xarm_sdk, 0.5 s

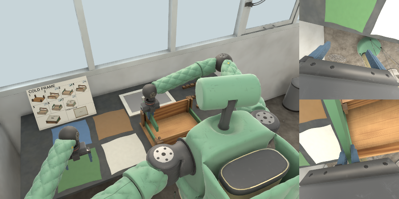R 601 88 187, 0 0 -100, 0 -100 0, 12. L 395 570 232, 0 0 -100, 0 -100 0, 110. Base. Camera -419 497 1235, 72 -29 -63, -39 -92 -3
right.set_servo_cartesian([601.1, 87.7, 187.0, 179.8, 0.1, -0.1])
right.set_gripper_position(90)
left.set_servo_cartesian([395.3, 570.3, 232.4, 179.8, 0.2, -0.2])
left.set_gripper_position(850)
base.move(0.0, 0.0, 0.0)

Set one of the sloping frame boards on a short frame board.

right.set_servo_cartesian([601.1, 86.6, 178.6, 179.8, 0.2, -0.1])
right.set_gripper_position(0)
left.set_servo_cartesian([395.3, 569.5, 232.6, 179.8, 0.2, -0.2])
base.move(0.0, 0.1, 0.0)
